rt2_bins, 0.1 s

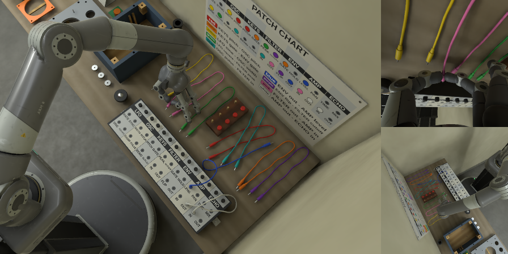R 611 -31 32, -37 -14 -92, 17 -98 8, 3, tips 0 -16 158, 30 105 171, 0 10 160, -30 100 174. Base. Camera 311 -425 1184, 23 22 -95, 66 -75 -2

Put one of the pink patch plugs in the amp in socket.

0 128 128 130 128 128 128 255 128 128 128 128 126 128 128 128 128 128 126 129 128 128 128
